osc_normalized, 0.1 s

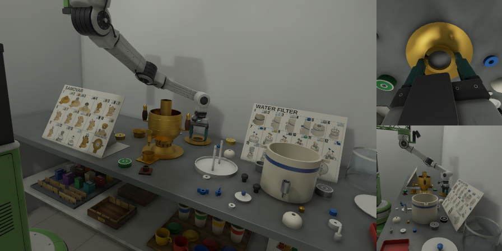R 831 -267 25, 0 0 -100, 26 -96 0, 75. Base. Camera -353 -776 469, 86 42 -28, 46 -88 9

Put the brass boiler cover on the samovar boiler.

[-0.003, 0.000, 0.062, 0.000, 0.000, 0.000, -0.38, 0.000, 0.000, 0.000]
